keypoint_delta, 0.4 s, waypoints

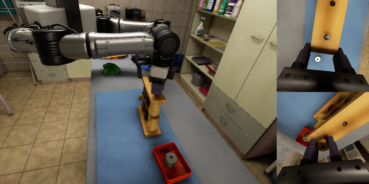R 88 308 458, 0 100 1, 32 -1 95, 27. L 58 346 621, 9 87 -49, -98 0 -18, 57. Camera 553, 3 58 81, 100 -5 0

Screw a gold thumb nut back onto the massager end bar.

R499504501509500523492500473 L500499500500501501500501500
